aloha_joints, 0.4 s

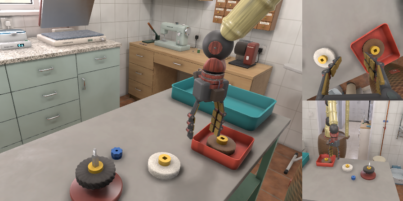R joints -30 4 37 105 0 34 -135, 431 227 101, -1 -1 -100, -27 -96 1, 80. Torso joints 266. Camera 43 750 501, 71 -55 -43, -59 -81 6
[-0.516, 0.078, 0.640, 1.834, -0.007, 0.600, -2.351, 0.60, 0.266]

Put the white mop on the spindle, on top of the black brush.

[-0.664, 0.226, 0.604, 1.667, 0.006, 0.652, -2.183, 0.60, 0.266]
